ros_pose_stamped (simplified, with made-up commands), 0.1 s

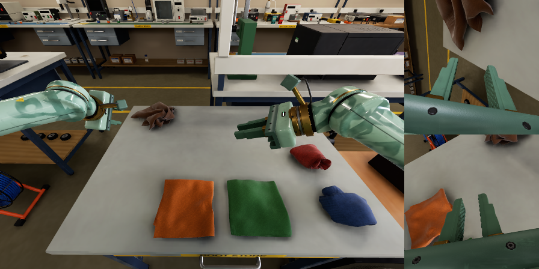R 498 -103 999, 34 77 -53, 91 -41 0, 20. L 648 303 939, 71 0 -70, -70 11 -71, 38. Base. Head 0 43. Camera 197 0 1269, 73 0 -68, 0 -100 0
right_pose: {position: {x: 0.4975, y: -0.1029, z: 0.9987}, orientation: {x: -0.734, y: -0.476, z: -0.405, w: 0.265}}
right_gripper: {position: 0.0203}
left_pose: {position: {x: 0.6475, y: 0.3032, z: 0.9390}, orientation: {x: -0.615, y: 0.687, z: -0.259, w: 0.286}}
left_gripper: {position: 0.0380}
base: {forward: 0.0000, left: 0.0000, turn_left: 0.000}
head: {pan: 0.000, tilt: 0.752}

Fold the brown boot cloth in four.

right_pose: {position: {x: 0.4976, y: -0.1029, z: 0.9987}, orientation: {x: -0.735, y: -0.476, z: -0.405, w: 0.265}}
left_pose: {position: {x: 0.6541, y: 0.2971, z: 0.9343}, orientation: {x: -0.566, y: 0.729, z: -0.236, w: 0.305}}
base: {forward: 0.0000, left: 0.0001, turn_left: 0.000}
